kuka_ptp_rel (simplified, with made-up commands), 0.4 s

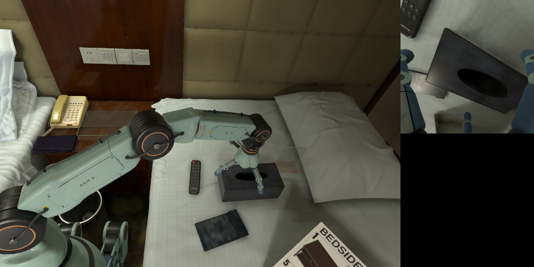R joints 70 57 47 14 72 13, 239 -637 673, -1 1 -100, 5 -100 -1, 142, tips 0 -101 134, 87 51 134, -87 51 134. Torso joints 17. Base. Camera -297 -386 1444, 70 -9 -71, -6 -100 7

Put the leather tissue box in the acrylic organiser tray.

PTP_REL {A1 -0.76, A2 2.43, A3 0.69, A4 0.22, A5 -3.24, A6 -0.04}
